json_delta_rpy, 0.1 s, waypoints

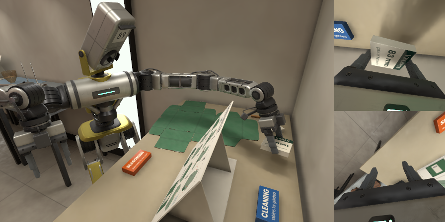R 399 -240 183, 17 2 -98, -8 100 0, 70. L 619 486 104, 39 14 -91, -38 93 -2, 91. Base. Camera 935 -161 548, -79 44 -43, 50 86 -4

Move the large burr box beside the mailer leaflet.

{"right": {"position": {"x": -0.2, "y": 0.0, "z": 0.4}, "rotation": {"roll": 0.0, "pitch": 0.0, "yaw": 0.5}}, "left": {"position": {"x": -11.7, "y": 6.3, "z": 61.9}, "rotation": {"roll": 0.7, "pitch": 0.6, "yaw": -0.1}, "grip": 0.79}}
